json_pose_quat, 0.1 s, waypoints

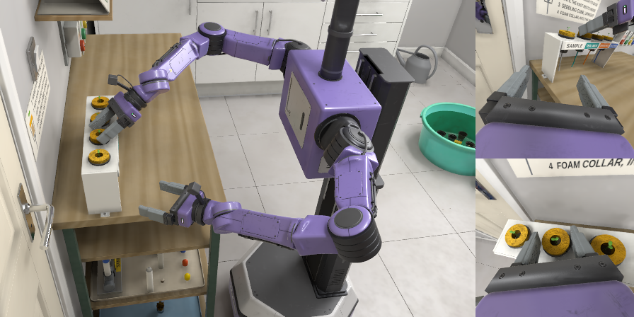R 698 -7 176, 77 29 -57, 36 -93 0, 60. L 555 203 108, 84 -53 -11, -53 -85 0, 94. Base. Camera 556 1084 961, -18 -76 -63, -98 17 8
{"right": {"position": [0.698, -0.007, 0.176], "rotation": [0.086, -0.872, -0.160, -0.455], "gripper": 0.060}, "left": {"position": [0.555, 0.203, 0.108], "rotation": [0.184, 0.715, -0.207, 0.642], "gripper": 0.094}, "base": [0.000, 0.000, 0.000]}

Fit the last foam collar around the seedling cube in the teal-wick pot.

{"right": {"position": [0.699, -0.006, 0.189], "rotation": [0.088, -0.871, -0.166, -0.455]}, "left": {"position": [0.555, 0.202, 0.108], "rotation": [0.187, 0.714, -0.208, 0.642]}}
